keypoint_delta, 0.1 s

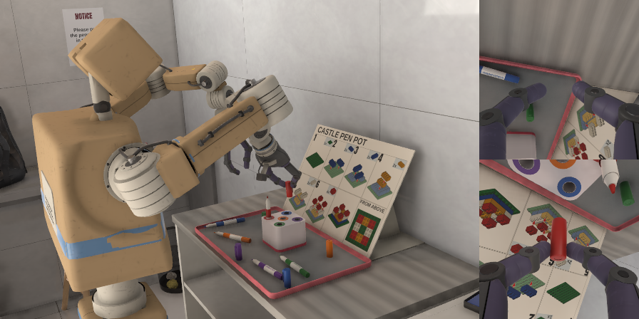R 99 475 1389, 36 82 45, -83 7 55, 11, tips 0 -15 145, 0 13 146. L -29 483 1595, 19 98 9, 69 -20 70, 25, tips 0 21 146, 0 -20 146. Base. Camera 1439, -2 27 96, 100 7 0

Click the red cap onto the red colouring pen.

R474461485485500513502501495t500508497i500488495 L500500500500500500500500500t500500500i500500500 B500500500
